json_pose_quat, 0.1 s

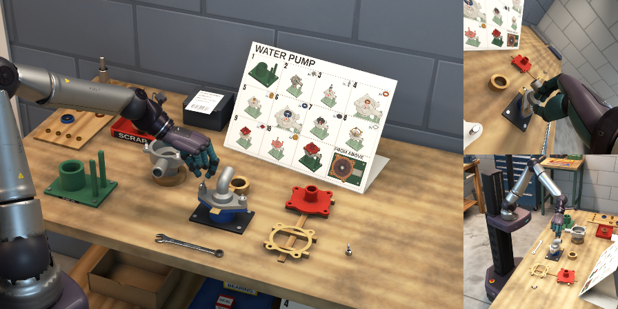R 555 -47 120, 7 -26 -96, 44 -86 27, 12, tips 17 34 124, 24 62 126, 6 61 125, -10 40 66, -21 39 60. Base. Camera -594 -1039 1187, 65 51 -56, 63 -78 2
{"arm": {"position": [0.555, -0.047, 0.120], "rotation": [0.138, 0.963, 0.231, 0.005], "gripper": 0.012, "thumb": [0.017, 0.034, 0.124], "index": [0.024, 0.062, 0.126], "middle": [0.006, 0.061, 0.125], "ring": [-0.010, 0.040, 0.066], "little": [-0.021, 0.039, 0.060]}, "base": [0.000, 0.000, 0.000]}

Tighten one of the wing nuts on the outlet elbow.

{"arm": {"position": [0.554, -0.044, 0.119], "rotation": [0.120, 0.853, 0.507, -0.032], "gripper": 0.014, "thumb": [0.016, 0.032, 0.124], "ring": [-0.010, 0.040, 0.065]}}
